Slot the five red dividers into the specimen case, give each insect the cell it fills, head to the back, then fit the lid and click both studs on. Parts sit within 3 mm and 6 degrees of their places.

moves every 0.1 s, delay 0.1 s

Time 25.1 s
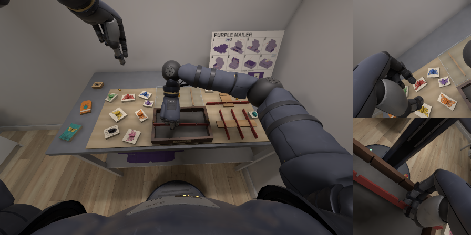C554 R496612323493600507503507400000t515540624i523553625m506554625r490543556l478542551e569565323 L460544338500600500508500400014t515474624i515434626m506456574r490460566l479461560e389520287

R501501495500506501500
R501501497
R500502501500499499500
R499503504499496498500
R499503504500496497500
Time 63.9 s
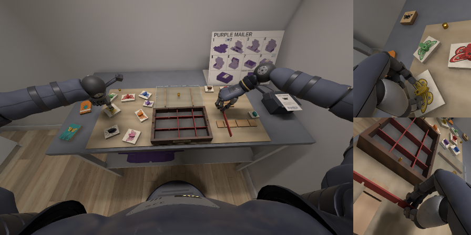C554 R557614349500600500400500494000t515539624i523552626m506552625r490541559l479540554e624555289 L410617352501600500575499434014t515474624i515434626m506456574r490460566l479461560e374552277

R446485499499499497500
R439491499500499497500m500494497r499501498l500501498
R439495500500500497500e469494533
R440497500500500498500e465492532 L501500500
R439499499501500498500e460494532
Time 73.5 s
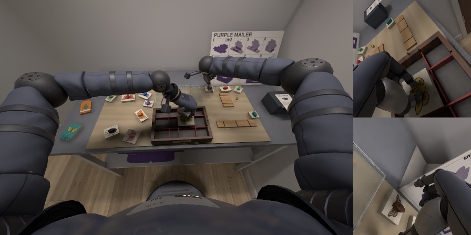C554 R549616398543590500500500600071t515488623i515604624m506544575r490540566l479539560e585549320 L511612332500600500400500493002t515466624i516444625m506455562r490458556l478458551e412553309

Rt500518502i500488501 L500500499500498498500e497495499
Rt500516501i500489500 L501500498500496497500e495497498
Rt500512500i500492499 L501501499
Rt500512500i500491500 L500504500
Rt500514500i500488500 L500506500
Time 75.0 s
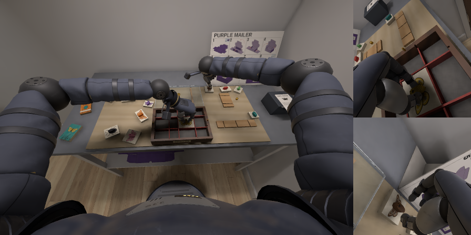C554 R549616398543590500500500600013t515526624i516567625m506543573r490540565l478539559e585549320 L511619332503600501401503489002t515466624i516444625m506455562r490457556l478458551e411557309

Rt500504499i500496499m500500499r500500499
Rt500498500i500501500m500500501r500500501 L500500499
Rt500503500i500497500m500500499r500500499
Rt500506499i500493499m500500497r500500497l501500498
Rt501508499i501492498 L500500500
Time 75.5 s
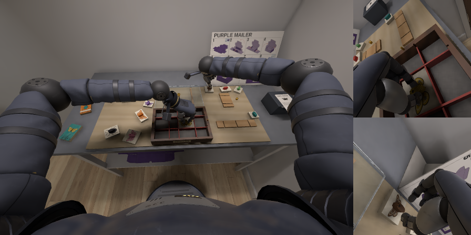C554 R549616398543590500500500600012t515527623i516565625m506543574r490540566l478540559e585549320 L511620332503600501401503489002t516466624i516444625m506455562r490457556l478458551e411557309

R500504500t500501501i500498501m500500502r500500502l500499501 Lt502493498i501506498
R500514499t499499502r500500503 Lt500499500i500501500
R501518499t499500501i499500501l500500502 L500499500t500501500i500499500
R501511500t499504500i500496500 Lt500503500i500498500
R500503500500501500500t500505500i501495500 L500498500t500503500i500497500
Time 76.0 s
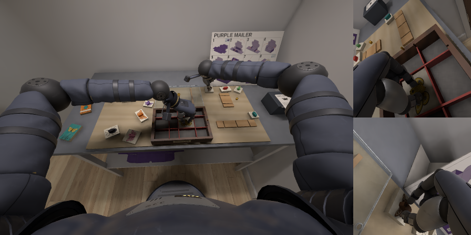C554 R549621398543590500500500600005t515532624i516560625m506543574r490540566l478539560e584551320 L511620332503600501401503489004t515467624i516443626m506455562r490457556l478458551e411557309

Rt501500500i500497500 L500495500t500506500i499492500m500500502r500501501l500501501
Rt501504499i501496499r500500499l500500499 L498491500500499500500i499491500r500500503
Rt501508497i501492497m500500497r500500497l500500497 L495486499500496500500t500503500m500501507r500501504l501502505
Rt501512496i502490496l501500497 L487484498500491500500m500503506r500503505l501501503
Rm500500497r500500497 L471487496500482500500m500501506r500503504l501501506e472482487
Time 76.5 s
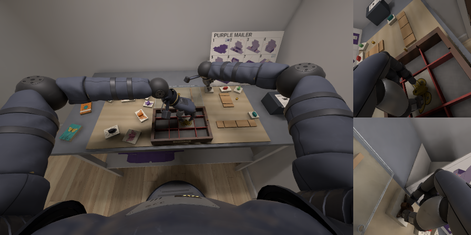C554 R549621398543590500500500600001t515534624i516557626m506543573r490540565l478539559e584552320 L510616332503600501401503487014t515474624i515433626m506455566r490458559l478460553e410555308

R500499500t501512496i502489496m500500497r500500497l501501497 L456490494499473500500m500500505r500502504e460481478
R500496500t501512497m500500497 L445493493499467500500r500500502l500501504e455492470
R500490500t501511497m500500497r500500497l500501498e502495500 L441495492499464501500r500500502e454501465
R500481500t501510497i501491497m500500497r500501497l500500498e502488499 L440496491499462501500l500500501e458504463
R499475495500503500500t501506498i501494498m500500497l500500498 L440497492499461501500m500500501r500499501e462503462
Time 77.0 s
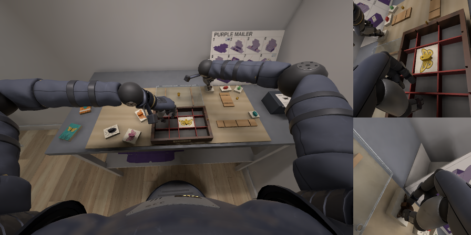C554 R549619398544590500500500600000t515535624i516557625m506544568r490540560l479540554e584550320 L486610329502600501420502440015t515474624i515432626m507457573r490461564l479461559e389548295

R496478481499510500500t501505499i501495499l500501498 L440501492499462501500r500499501e468505463
R491481468500518500500m500501499r500501500l500501500 L439503492499462501500e472504463
R486487456500525500500t501506498i501494498 L438504492499462501500
R484490449499529500500t501508498i501492497 L438505492499462501500
R484493446499531499500t501509498i501491497m500500499r500501499l500500499e485498505 L439506492499462501500
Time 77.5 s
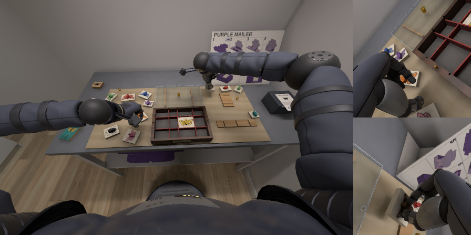C554 R546608385542590490525500597001t515535624i517558626m506544565r490542558l478541553e584544320 L453610324501600502480502402015t515474624i515432626m507457574r490460566l479461560e371551273

R485495445499531499500t501510497i501490497m500500498r499501498e482489505 L442507493499464501500
R485496445499531500500t501511496i501489496e480480504 L449509494498468501500
R485497445499531500500t501511496l500501499e479473502 L460510495498475501500
R485499445499531499500m500500499r500501499e477469500 L473510497499483501500
R486500445499531499500e477469498 L485509498499490501500
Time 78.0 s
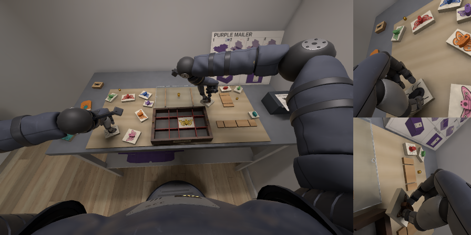C554 R538606354529591469573500568001t515535624i516557625m506545564r489543557l478541552e575537322 L425614320501600501540500408015t515474624i515432626m507457574r490460566l479461560e365553257

R486500444498532500500e481474497 L493505499
R487501447498530500500e487481497 L499501500500499500500
R489504454499526500500e490486497
R492508465499521500500e494494499
R494510477499514500500 L500500500
